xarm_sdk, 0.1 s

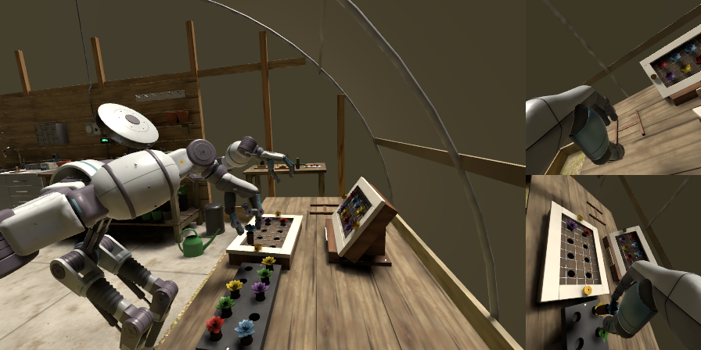R 745 -254 165, 24 -25 -94, 71 70 -1, 22, tips 22 28 153, 23 86 155, 9 54 86. L 774 332 197, 34 6 -94, -93 -16 -34, 50, tips 21 -23 154, 33 -93 154, 9 -93 154. Base. Camera 950 -925 445, -22 96 -18, 98 21 -6
right.set_servo_cartesian([744.9, -254.2, 165.2, -179.6, 19.9, 134.7])
right.set_gripper_position(156)
right.move_thumb(21.8, 28.0, 153.1)
right.move_index(22.7, 85.9, 154.9)
right.move_middle(8.7, 54.5, 85.6)
left.set_servo_cartesian([774.4, 332.1, 196.9, -160.1, -0.2, -80.1])
left.set_gripper_position(358)
left.move_thumb(20.9, -22.8, 153.5)
left.move_index(33.4, -93.4, 154.4)
left.move_middle(9.1, -93.1, 154.5)
base.move(0.0, 0.0, 0.0)

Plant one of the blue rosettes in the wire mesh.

right.set_servo_cartesian([754.9, -201.0, 163.2, -179.9, 19.9, 133.9])
right.set_gripper_position(50)
right.move_thumb(22.3, 32.0, 152.4)
right.move_index(23.2, 81.7, 154.1)
left.set_servo_cartesian([774.4, 331.9, 196.7, -160.1, -0.2, -80.2])
left.set_gripper_position(359)
left.move_thumb(21.1, -22.6, 153.6)
left.move_index(33.3, -93.5, 154.3)
left.move_middle(9.0, -93.7, 154.4)
